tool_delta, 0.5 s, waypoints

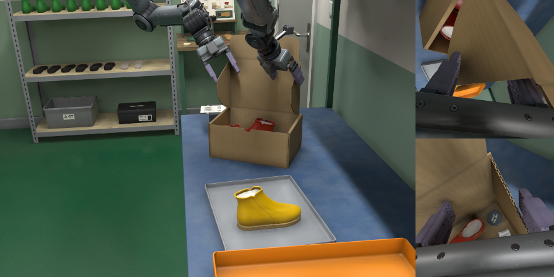R 239 396 1403, 47 75 46, 70 0 -71, 94. L 49 402 1470, 47 81 -36, 88 -43 20, 68. Base. Camera 653, -1 39 92, 100 4 0

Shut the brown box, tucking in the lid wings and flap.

R493492495501500501499 L497507506497504494499 B500500500
